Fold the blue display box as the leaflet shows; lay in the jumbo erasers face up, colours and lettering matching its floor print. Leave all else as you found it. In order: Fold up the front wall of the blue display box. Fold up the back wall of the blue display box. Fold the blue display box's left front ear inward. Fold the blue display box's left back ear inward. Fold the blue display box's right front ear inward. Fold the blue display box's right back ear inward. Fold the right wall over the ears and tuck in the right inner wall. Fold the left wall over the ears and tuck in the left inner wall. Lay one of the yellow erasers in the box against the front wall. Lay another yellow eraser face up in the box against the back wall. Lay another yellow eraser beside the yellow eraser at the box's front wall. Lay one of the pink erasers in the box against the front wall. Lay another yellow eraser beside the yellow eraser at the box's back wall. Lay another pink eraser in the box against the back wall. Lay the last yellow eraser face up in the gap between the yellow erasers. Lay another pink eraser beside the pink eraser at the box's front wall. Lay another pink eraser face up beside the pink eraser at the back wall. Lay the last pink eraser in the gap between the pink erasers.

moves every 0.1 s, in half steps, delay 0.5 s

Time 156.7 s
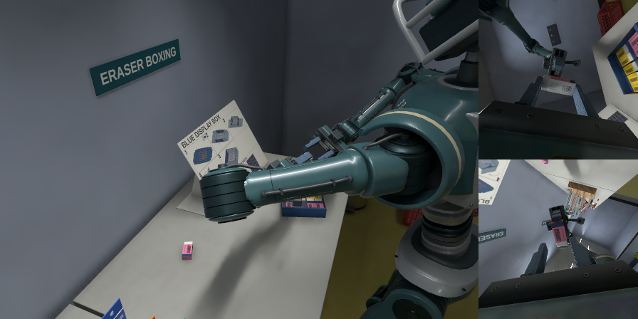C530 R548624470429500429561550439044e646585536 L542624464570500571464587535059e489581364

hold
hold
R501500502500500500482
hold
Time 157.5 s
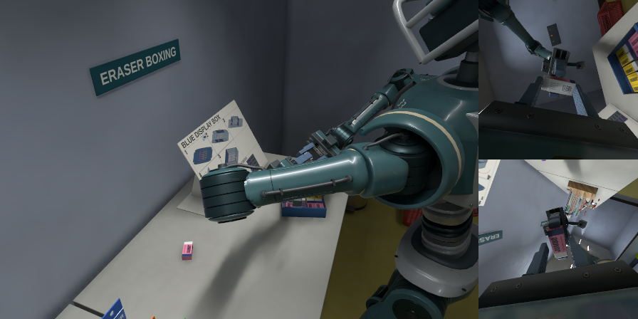C530 R542625463430500429562550439036e639590535 L542624464570501571464587535059e489581364

R500500500500500500496 L500500500500502500511
hold
hold
L500500500
R509500506 L491500489
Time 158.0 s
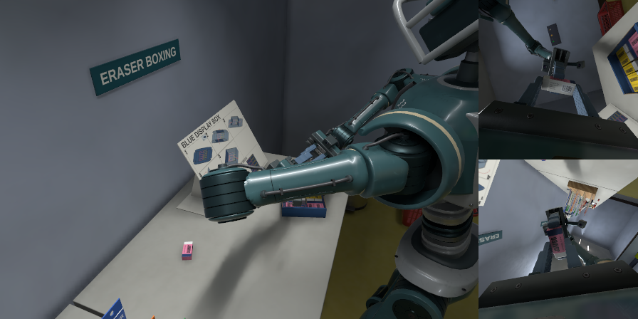C530 R542625463430500429562550439025e639590535 L542624464570500571464587535060e489581364

R523498521 L476498470502500499500e508504464
R502516537512508492500 L444506479490486495500e511500450
R447550546534524478500 L403524515466460488500
R411582550552532462500 L373538539451440479500
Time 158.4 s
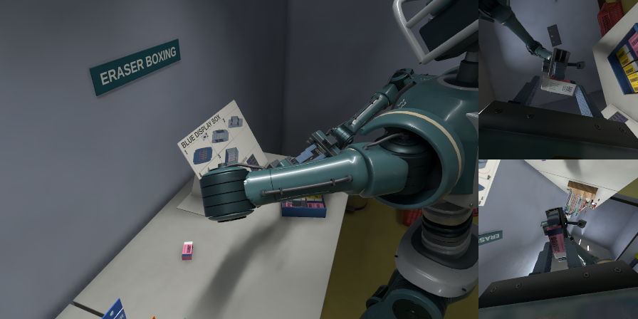C530 R542625463430500429562550439025e639590535 L542624464571500571464587535071e489581364

R411598550563530450500 L365544538445432471500
R440598539566520440500e385436481 L368544524446432468473
R476590525565510434500e359386458 L372546509449432466500
R506574517560500435500e365374440 L384546494455434467500
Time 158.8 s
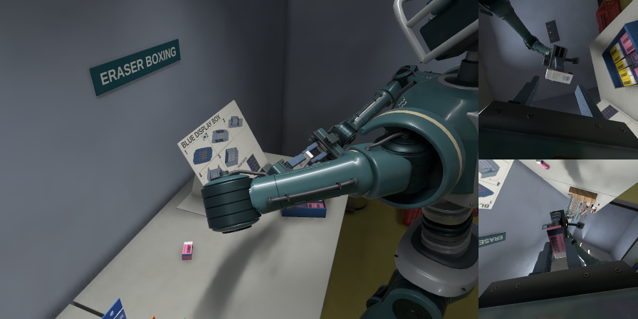C530 R540630470425513435560553440025e640587535 L529626462561506579464591520071e491581356

R529552512552490440500e401412440 L405544483462442470500
R544538502541484442500e436468456 L422540475465448472500
R558532494535480439500e446492461 L423540466466446470500
R574528485533472433500e436494449 L420546450461436466500
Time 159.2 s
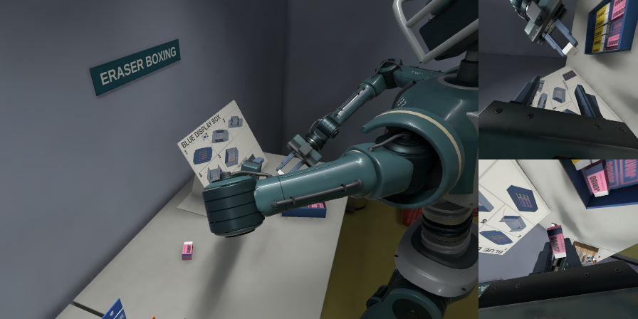C530 R526651479434567466574550456025e617574531 L501636467521531593490595470059e492578353

R567528485525474443500 L422552431458430461500
R535538492512486471500 L436548420457428459500
R511538498 L453544413454428458500
R501520502 L469536408454430458500
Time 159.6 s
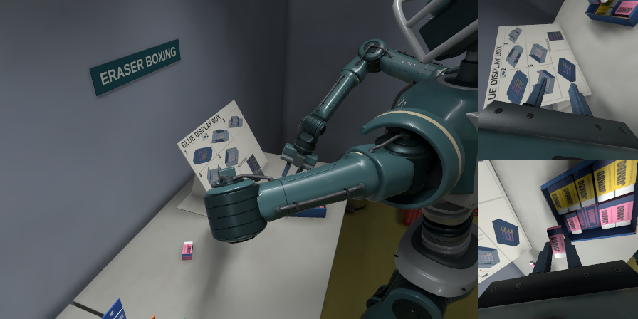C530 R535660480474596490595524478025e600563520 L482645462493555583528581449044e493580350

L484528405452432459500
L498518406451434458500e491486523
L494506425452438459500
L476496456456448462500
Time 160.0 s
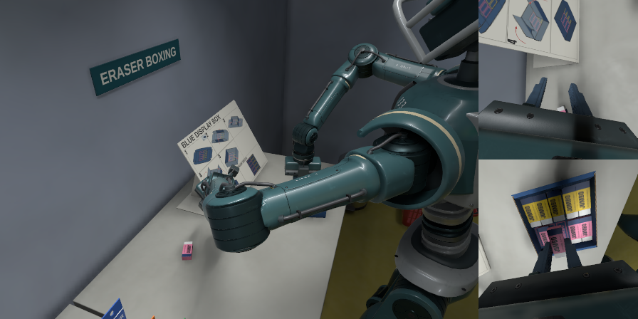C530 R544667479500600500600500492025e592566513 L468656446478582552576548456044e493581349

L454506499469468475500
L432530542491494494500
L440548546503506505500
L471554521
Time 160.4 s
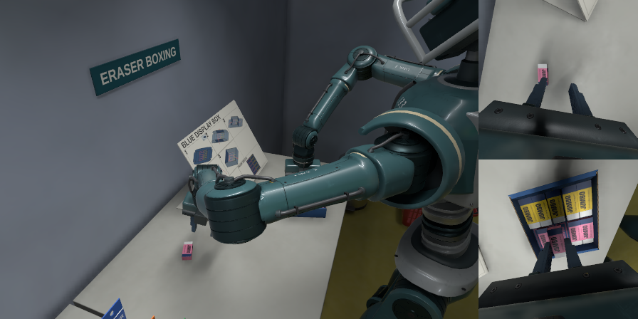C530 R544668479500600500600500492025e592566513 L466660426492599511599509491044e492579353

L497542502
R500500500 L502520499
hold
hold
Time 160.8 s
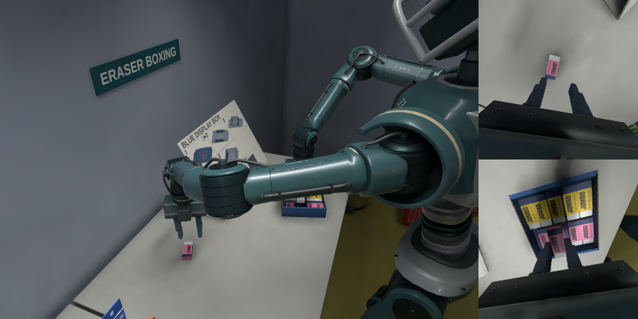C530 R544668479500600500600500492025e592566513 L454665431502600500600498503044e488583370

hold
hold
R501518494e497522499 L497518499500500500496e499502513
R501536490e497544502 L494536499
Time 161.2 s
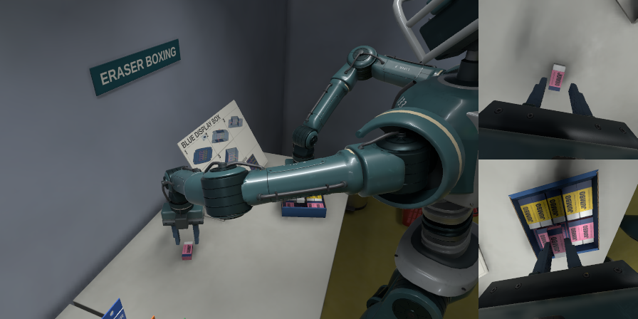C530 R544668479500600500600500492025e592566513 L454671431500600500600500502044e488585372

R499542491500498500500 L494538499
R496534493 L497530499500500500482
R488522496 L500516500
R481510500
R478502502 L500502500
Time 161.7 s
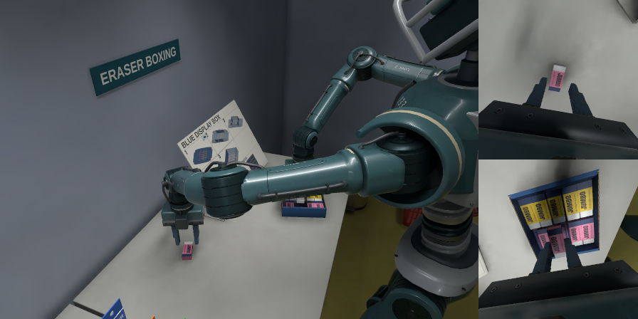C530 R544670478500600500600500492025e591571514 L454674431500600500600500502040e488586374

R479500501
R487500499 L500502500500500500496
R494500499500500500510
R500500500500500500507
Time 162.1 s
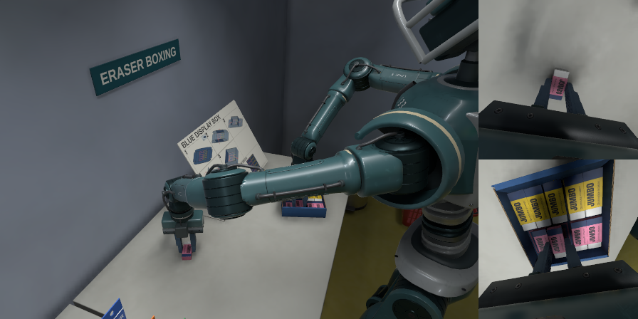C530 R543676477500600500600500493025e590575512 L453679431500600500600500502026e489588375

hold
hold
hold
hold
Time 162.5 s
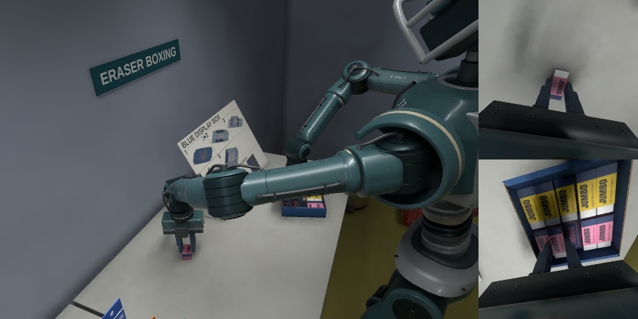C530 R539677477500600500600500492025e588577511 L453679431500600500600500502025e489588375

R498470501 L500474500
R502442506 L503446501500502500500
R522436531e533446529 L517434508500518500500
R542446561 L539444520500538500500
R557460587 L562466534500560500500
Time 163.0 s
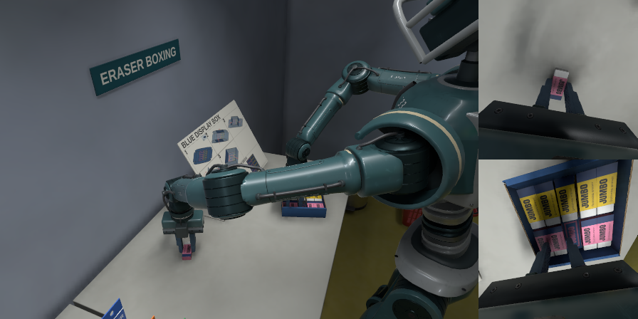C530 R539677477500600500600500493032e589577511 L453679431500600500600500502025e489588375

R566472598e586470556 L580488543500580500500e499488510
R569476603e599488557 L589498545499588498500e499492520
R567476600e603500552 L589498545499590498500e496496524
R556482583 L592498546499590498500e499500532
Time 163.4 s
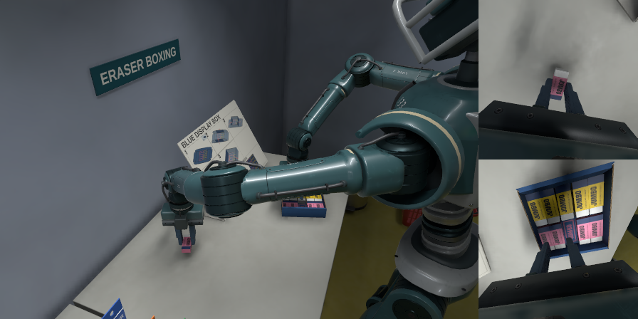C530 R542666481500600500600500492032e596567517 L456668432500600500600500493025e488583371

R539486560502500499500 L590498547501588497500e500496536
R520492530 L589498545502588499500
L589498545500590500500
L589498545499590498500
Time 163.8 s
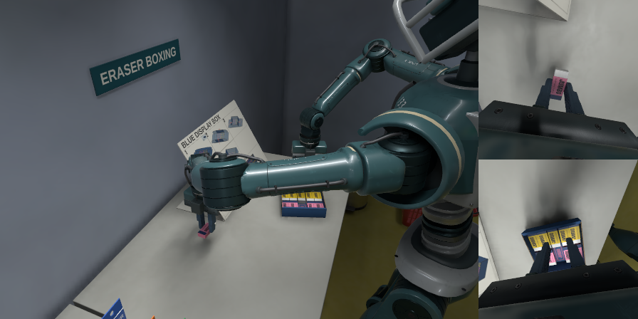C530 R556659503500600499600500492032e617564530 L473665441500600500578500438025e488581374

L589498545499590498500e508496559
L589498545502588499500
L590496547502588499500
L590498547499590498500
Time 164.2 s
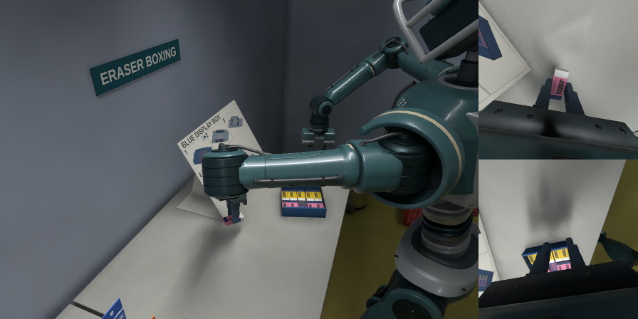C530 R563657513500600500600500492032e624563532 L493665451500600500522500402025e488581383

L592498546500590500500e526500576
R501500502 L590498544500590500500e530496576
L589496545500590500500e535498575
L583498544499588498500e539504570
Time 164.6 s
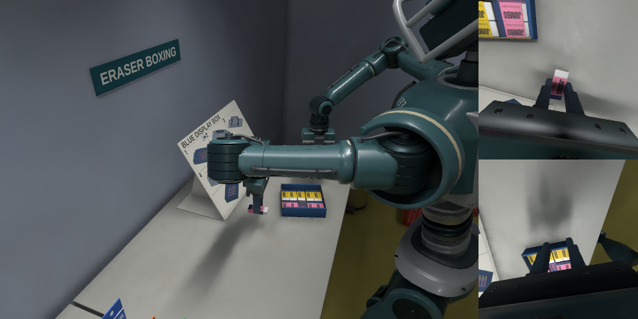C530 R563657513500600500600500492032e624563532 L512664461500600500456500410025e490581397

L576502539501580497500e536506560
L553512527502554499500
L529524515500526500500
L512518507500510500500
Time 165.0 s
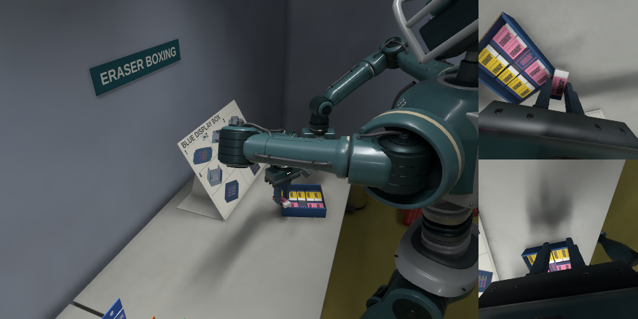C530 R563657513500600500600500492032e624563532 L532664471500600500409500458025e497581414

hold
hold
hold
hold
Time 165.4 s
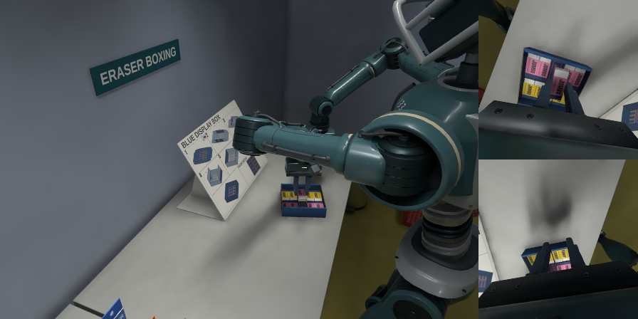C530 R563657513500600500600500492032e625563532 L546665478500600500400500506025e503583424

L499508491
L501518483500498500500
L500526486
L499526491
L500522496
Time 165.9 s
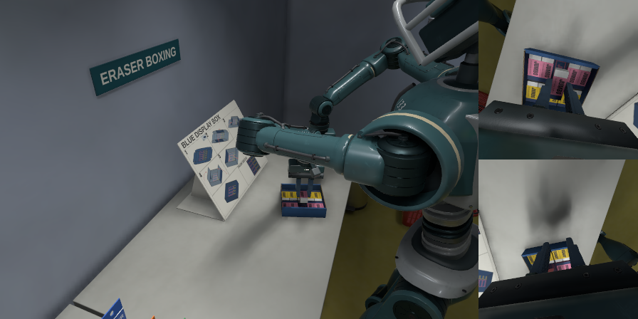C530 R563657513500600500600500492032e625563532 L547667479500600500400500509025e504584424

L501518497
L499516498
L499514498
L499510498
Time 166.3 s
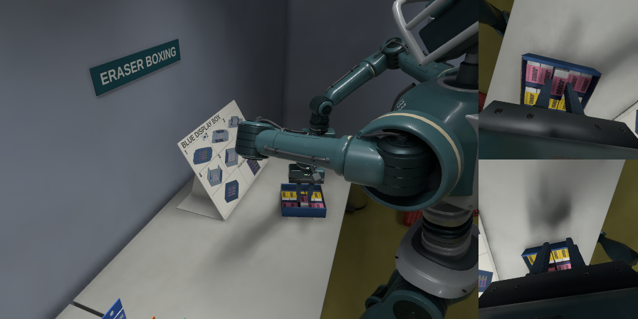C530 R563657513500600500600500492032e625563532 L547672476500600500400500508025e503586423

hold
hold
hold
L502498499500500500510
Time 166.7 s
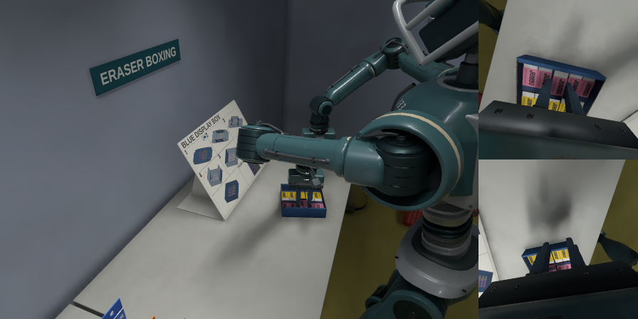C530 R563657513500600500600500492032e625563532 L547675476500600500400500508025e503589423

L502498499500500500507
hold
L498500501
hold
hold
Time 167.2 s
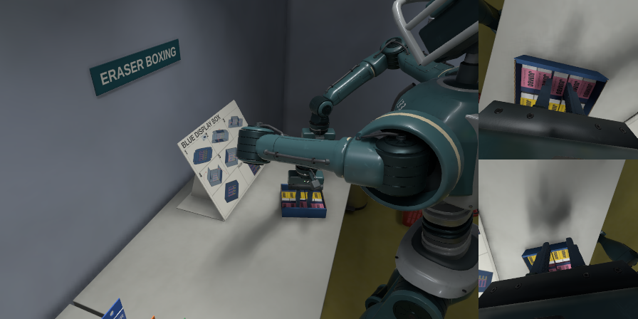C530 R563657513500600500600500492032e625563532 L547676476500600500400500508025e503589423

hold
R513482513500500500528 L500470500
R527462528 L498438497500500500528
R542440542 L483422478e474446471
